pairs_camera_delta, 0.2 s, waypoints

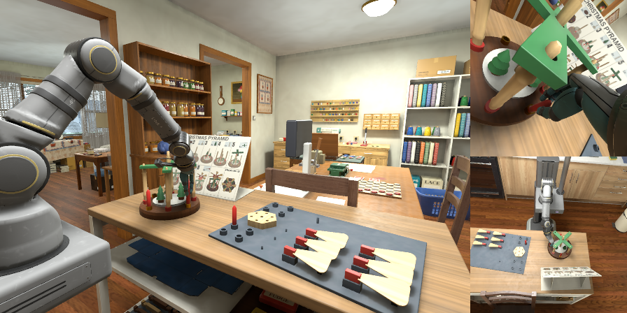R -173 129 881, 2 99 16, 8 -16 98, 11, tips 13 25 105, 20 48 106, 5 49 105. Base. Camera 1190, 0 -99 -16

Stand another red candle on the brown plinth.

position x=+0 y=+0 z=+0 grip=+11 thumb thumb_x=+0 thumb_y=-6 thumb_z=+0 index index_x=-1 index_y=+11 index_z=-1 middle middle_x=+0 middle_y=+8 middle_z=+0 | base forward=+0 left=+0 turn_left=+0.0
